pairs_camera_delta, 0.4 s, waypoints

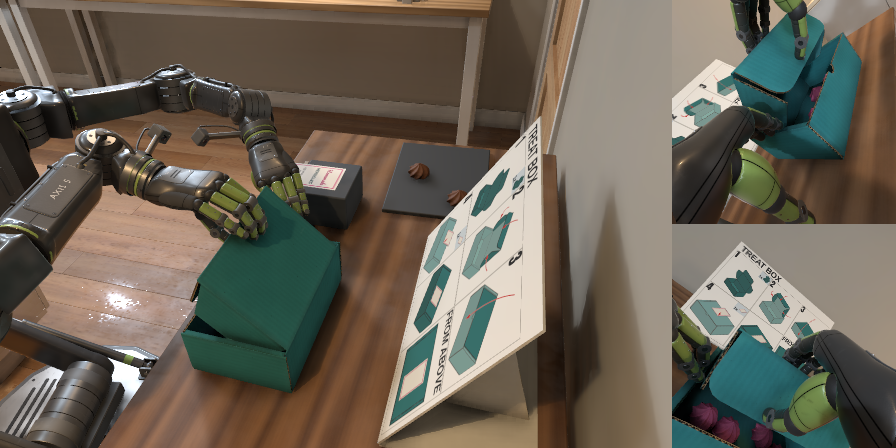R -141 9 778, 55 74 38, 78 -30 -55, 56, tips 15 15 125, 21 84 126, 4 89 126, -12 87 122, -27 89 109. L -101 -5 932, 24 92 30, -25 -24 94, 96, tips 15 12 123, 21 -106 124, 4 -107 125, -12 -107 122, -28 -104 102. Base. Camera 636, -5 -78 -62

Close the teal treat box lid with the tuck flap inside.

R: position x=+0 y=+14 z=+12 rotation rx=-3.1 ry=+5.9 rz=-7.4 grip=-21 thumb thumb_x=+0 thumb_y=+3 thumb_z=-1 index index_x=+0 index_y=-8 index_z=-1 middle middle_x=+0 middle_y=-9 middle_z=-1 ring ring_x=+0 ring_y=-12 ring_z=+0 little little_x=+0 little_y=-11 little_z=+0 | L: position x=-1 y=+11 z=+13 rotation rx=+3.0 ry=-1.0 rz=+1.4 grip=-8 thumb thumb_x=+0 thumb_y=+0 thumb_z=+1 index index_x=+0 index_y=+0 index_z=+0 middle middle_x=+2 middle_y=+26 middle_z=+2 ring ring_x=+0 ring_y=+0 ring_z=+0 little little_x=+0 little_y=+0 little_z=+0
